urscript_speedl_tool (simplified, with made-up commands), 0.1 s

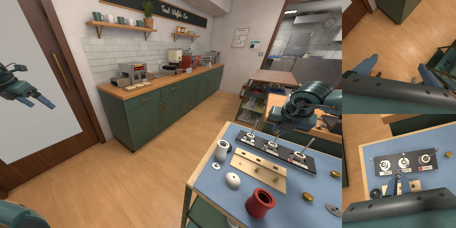R 441 299 370, 29 88 37, 79 -1 -61, 11. L -590 228 464, 8 92 38, 98 -1 -18, 110. Base. Camera 1312, 0 51 86, 100 0 0

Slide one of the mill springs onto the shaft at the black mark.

right: speedl(in_tool([0.097, 0.049, 0.006, 0.00, 0.00, 0.00]), a=5)
right: rq_move(255)
left: speedl(in_tool([0.000, 0.000, 0.000, 0.00, 0.00, 0.00]), a=5)
left: rq_move(0)
set_base([0.000, 0.000, 0.00])
